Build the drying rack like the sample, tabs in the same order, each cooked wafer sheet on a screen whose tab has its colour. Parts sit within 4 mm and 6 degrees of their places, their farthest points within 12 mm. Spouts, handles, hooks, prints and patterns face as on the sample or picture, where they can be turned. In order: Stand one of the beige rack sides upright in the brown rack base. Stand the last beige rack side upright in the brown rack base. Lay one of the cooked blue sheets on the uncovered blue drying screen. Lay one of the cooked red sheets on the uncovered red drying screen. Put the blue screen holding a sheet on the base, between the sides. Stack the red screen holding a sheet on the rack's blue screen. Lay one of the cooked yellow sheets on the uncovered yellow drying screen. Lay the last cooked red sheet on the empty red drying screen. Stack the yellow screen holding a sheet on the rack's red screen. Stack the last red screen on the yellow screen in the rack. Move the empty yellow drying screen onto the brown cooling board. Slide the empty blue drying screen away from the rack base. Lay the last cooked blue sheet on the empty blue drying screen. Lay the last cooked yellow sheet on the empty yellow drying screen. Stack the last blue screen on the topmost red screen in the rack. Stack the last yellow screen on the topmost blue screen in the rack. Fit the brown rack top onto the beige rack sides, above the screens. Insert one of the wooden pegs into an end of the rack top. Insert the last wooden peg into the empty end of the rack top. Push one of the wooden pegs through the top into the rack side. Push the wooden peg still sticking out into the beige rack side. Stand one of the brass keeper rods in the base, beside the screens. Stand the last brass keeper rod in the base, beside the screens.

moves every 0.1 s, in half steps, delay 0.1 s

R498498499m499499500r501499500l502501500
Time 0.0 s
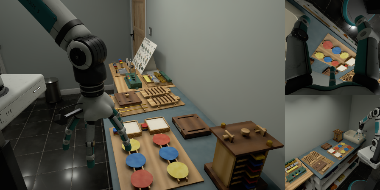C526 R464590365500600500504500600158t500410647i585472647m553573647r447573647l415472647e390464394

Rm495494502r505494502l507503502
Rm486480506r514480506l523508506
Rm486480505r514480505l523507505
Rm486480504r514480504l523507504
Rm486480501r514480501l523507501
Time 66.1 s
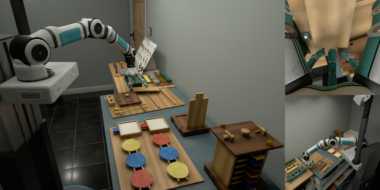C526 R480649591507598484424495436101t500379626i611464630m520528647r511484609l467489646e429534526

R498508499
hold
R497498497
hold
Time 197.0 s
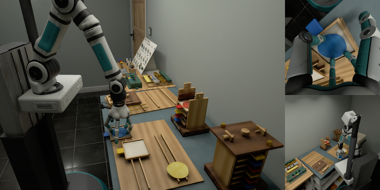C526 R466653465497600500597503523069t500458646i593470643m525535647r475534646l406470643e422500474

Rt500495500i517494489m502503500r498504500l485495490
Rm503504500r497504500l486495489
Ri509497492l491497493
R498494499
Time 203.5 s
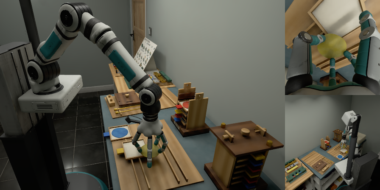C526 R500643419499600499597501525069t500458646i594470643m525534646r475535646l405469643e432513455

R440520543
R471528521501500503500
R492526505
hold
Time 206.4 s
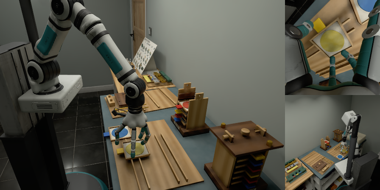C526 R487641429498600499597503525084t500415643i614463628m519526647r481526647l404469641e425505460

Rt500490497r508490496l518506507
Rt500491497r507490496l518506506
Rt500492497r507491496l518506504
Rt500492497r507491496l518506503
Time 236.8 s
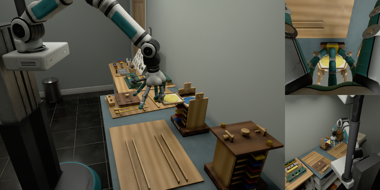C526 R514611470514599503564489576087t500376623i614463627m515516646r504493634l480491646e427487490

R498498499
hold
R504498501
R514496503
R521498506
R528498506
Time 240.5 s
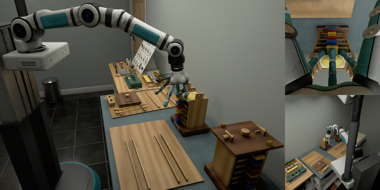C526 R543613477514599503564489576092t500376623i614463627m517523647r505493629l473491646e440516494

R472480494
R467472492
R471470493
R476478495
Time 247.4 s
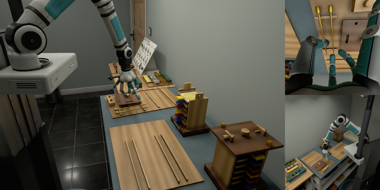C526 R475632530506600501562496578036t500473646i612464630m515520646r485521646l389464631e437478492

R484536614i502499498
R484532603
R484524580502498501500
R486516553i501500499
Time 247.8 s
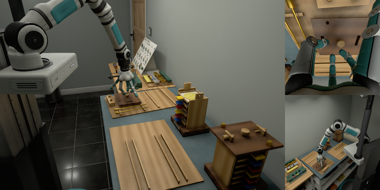C526 R471639552505600501562496578039t500472647i612463630m516522647r484522647l389464631e434491506

R491508524
hold
hold
R499496497500500500500
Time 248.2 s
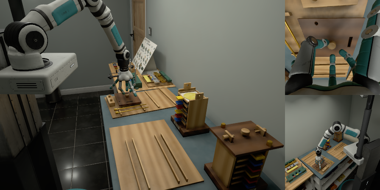C526 R470642559505600501562496579039t500472647i611464631m517522647r484522647l389464631e433496510

hold
hold
R501518498
R503536497
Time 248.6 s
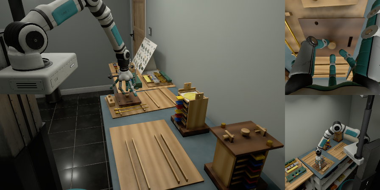C526 R470642560505600501562496579039t500472647i611464631m517522647r484522647l389464631e433495510

R503538497
R501528496
R499514497
R497502497
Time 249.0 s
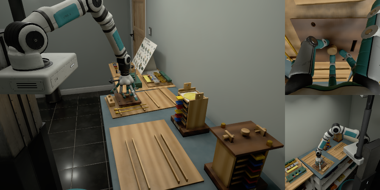C526 R471650559505600501562496579039t500472647i611464631m517522647r484522647l389464631e434502511

hold
hold
Rt500503500m499498500r501498500
Rt500506500m497496500r503495500
Rt500506500m496496500
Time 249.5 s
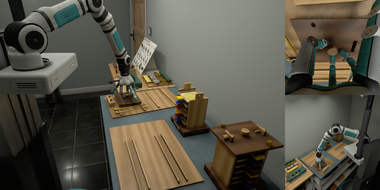C526 R470650559505600501562496579037t500474647i611464631m516522647r485521647l389464631e435502511

Rt500506500m496495500r503495500
Rt500506500m496495500r504495500
Rt500501499m497495499
Rt500503499m499498499r501498499
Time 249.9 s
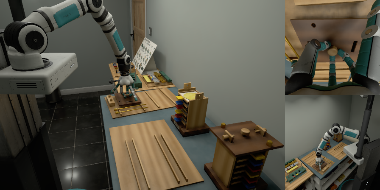C526 R470649559505600501562496579025t500480648i611464631m512517647r488516648l389464631e435502511

Rt500513493i500500499m494492495r506492494l500500499
Rt500523487i498501502m489486490r511485489l502501502
Rt500528481i495502504m486481485r515480484l505502504
R498494499t500527482i494502505r514480485l506502505
R498482499t500526483i494502505l506502505
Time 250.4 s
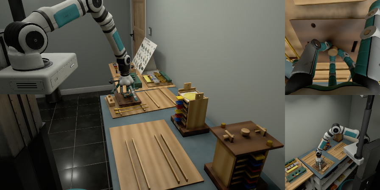C526 R470650559505600501562496579022t500482646i608465634m511516646r489515646l392465634e435502512

R499468497i494502505m486481486l506502505
R497454497
R497448497
R498452499
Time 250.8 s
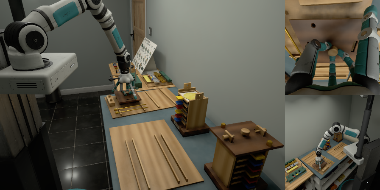C526 R471646559505600501562496579021t500482646i602467639m511516646r489515646l398467639e434498510

R498464499
R497480497
hold
hold
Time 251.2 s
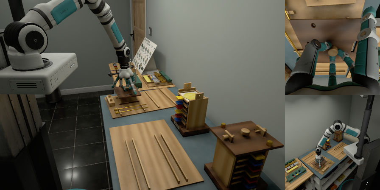C526 R470637559505600501562496579021t500482646i600468640m511516646r489515646l400468640e432492508

hold
R498496499 B500498500
B501493500
B501490500
B501493500
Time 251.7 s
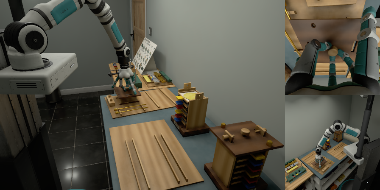C526 R470637558505600501562496579021t500482646i600468640m511516646r489515646l400468640e432492507

hold
R499498504501500498500
R497500503
hold
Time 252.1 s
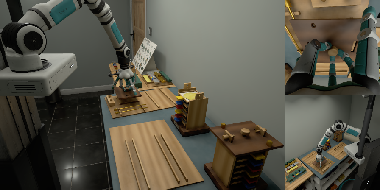C526 R471637556505600501562496579021t500482646i600468640m511516646r489515646l400468640e432492505

hold
hold
R499496497
hold
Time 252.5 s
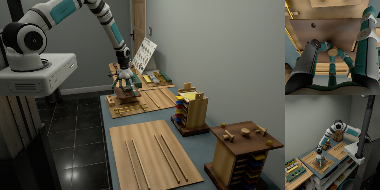C526 R471637556506600502562495579021t500482646i600468640m511516646r489515646l400468640e432492505

hold
R509484488
R523468474
R540448462
R553434452
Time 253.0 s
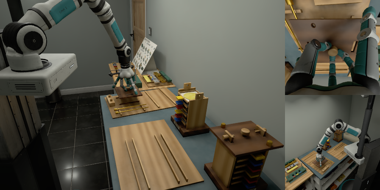C526 R472635555506600502562495579021t500482646i600468640m511516646r489515646l400468640e433490503

R565420442500502500500
R573414434
R576410431
R576408431
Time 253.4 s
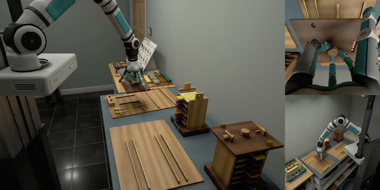C526 R487619542505600502562495578021t500482646i600468640m511516646r489515646l400468640e436480492

R575408433
R577410433
R582418431498502499500
R587430424
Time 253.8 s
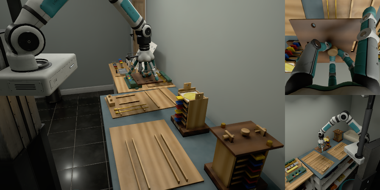C526 R502602530505600502562495578021t500482646i600468640m511516646r489515646l400468640e438471479

R592450417t500525484m487480485r515481485
R596472413
R597492409501502498500
R599504410
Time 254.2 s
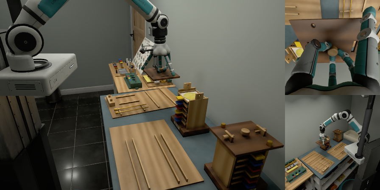C526 R525589511505600501563496578021t500482646i600468640m511516646r489515646l400468640e444472470

R598510411
R598510413
R586508422498502499500
R572506431
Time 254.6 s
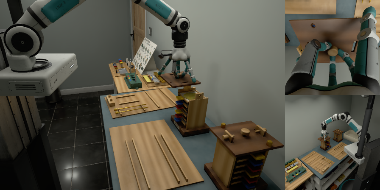C526 R547591493505600502563495577021t500482646i600468640m511516646r490515646l400468640e456482463

R554504450
R534502466
R515500482m486480485r513480486
hold
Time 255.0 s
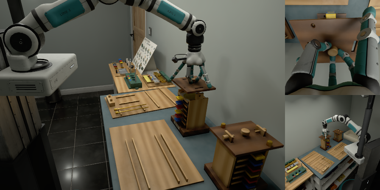C526 R560593482505600501564496577021t500482646i600468640m512515646r490515646l400468640e464492459

hold
hold
R497504497504504501500
R498514495506506502500
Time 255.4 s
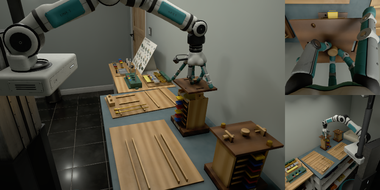C526 R561593481506600501564496577021t500482646i600468640m511516646r489515646l400468640e464493459

R498516493
R498510495
R496510499
R496514499
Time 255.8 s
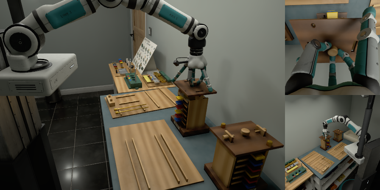C526 R561596481505600503566495575021t500482646i600468640m511516646r489515646l400468640e465495458

R496520499500502500500
R496526499
R496526499t500525483m486481486r514481486
hold
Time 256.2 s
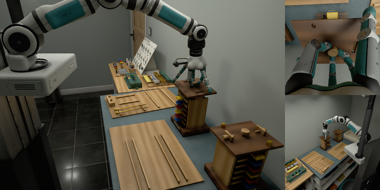C526 R561597481505600503567494574021t500482646i600468640m511516646r489515646l400468640e466496458

hold
R496530499
R496536499
R496536499
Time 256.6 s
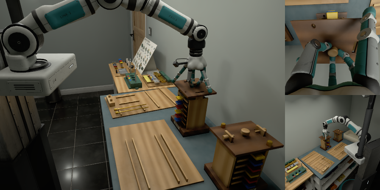C526 R561597481505600503567494574021t500483645i600468640m511516646r489515646l400468640e466496458

R496534499
hold
hold
R496542499
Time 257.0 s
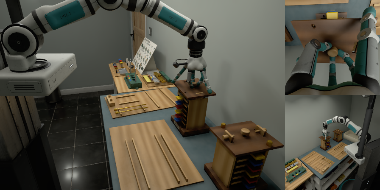C526 R561598481505600503567494574021t500482645i600468640m511516645r489515646l400468640e466497458

R496552499
R496560499
R496544500
R495540502
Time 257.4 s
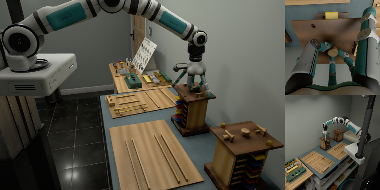C526 R561604480504600503567495574021t500482645i600468640m511516646r489515646l400468640e467499458

R494544504
R494534504
R495522502
R495512502
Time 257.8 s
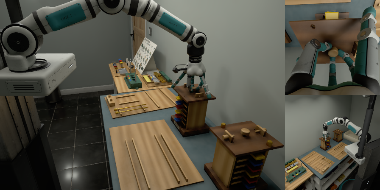C526 R561604481505600503567495574021t500483644i600468640m511516646r489515646l400468640e467500459

R495502502
R495500502
hold
R494500500
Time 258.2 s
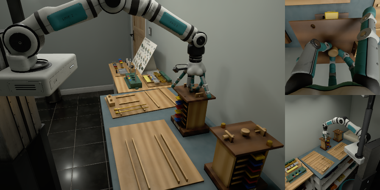C526 R561604481504600502567496574021t500483645i600468640m511516646r489515646l400468640e467500459

hold
Rt500519489m489485490r511485490
R496500499t500506497m496494497r504495497
R496498499t500499500m501500500r499500500
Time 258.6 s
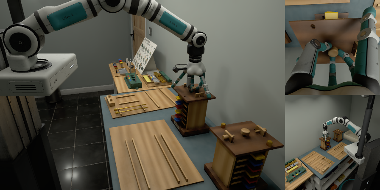C526 R561604481505600503567495574022t500483645i600468640m512517646r489516647l400468640e467499459

R496496499
R496492499t500499500m500500499r500500499
R496476499m500500499r500500499
R496458499t500498499m501502499r499502499
R495450496t500495500i504499497m503504500r497505500l496499497
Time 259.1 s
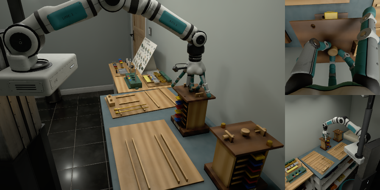C526 R560603481504600503567495574026t500480646i600468640m513518646r487517647l400468640e466497459

R497454497t500494501i506498495l494498495
R499470497i509497492l491497492
Rl492497494
Rt500499501i507497494l493497494
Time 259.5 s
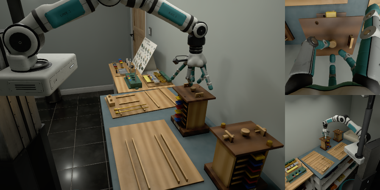C526 R560593481505600503567495574036t500475646i605466636m515521646r485521647l395466636e464493458

Ri505498496l495498496
Rt500509501i496501503m505506501r495506500l503501502
Rt500513499i487504510l513504510
Rt500515496i487504510m504505500l513504510
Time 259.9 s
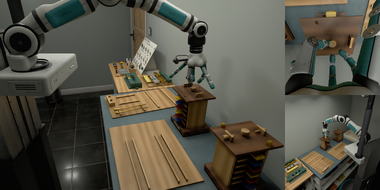C526 R560593481505600503567495574038t500476647i611464631m516523646r484523647l389464631e464493458

Rt500518493i486505509l514505509
Rt500517492i486505508l514505508
Rt500516492i486505508l514505508
Rt500511493i485505507l515505507
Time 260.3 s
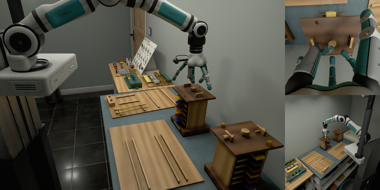C526 R560593481505600503567495574031t500497641i594470643m520528646r480528647l406469643e464493458

Ri485505506l515505506
Rt500503498i485505505l515505505
Ri484505504l516505504
Ri484505503l516505503
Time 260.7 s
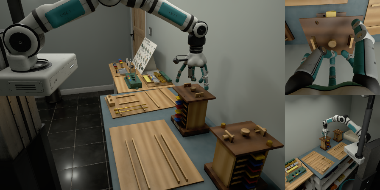C526 R560593481505600503567495574035t500508634i576475651m520528646r480528647l423475651e464493458

Ri484505502l516505502
Ri484505501l516505501
Ri484505500l516505500
Rt500502497i484505500l516505500
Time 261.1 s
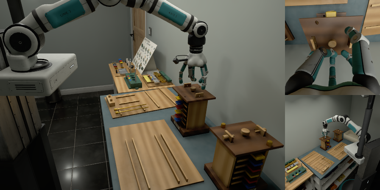C526 R560593481505600503567495574035t500509634i557481654m520528646r480528647l442481654e464493458

Rt500501497i485505499l515505499
R495496496t500501497i485505498l515505498
Rt500501497i485505497l515505497
Ri487504497l514505496
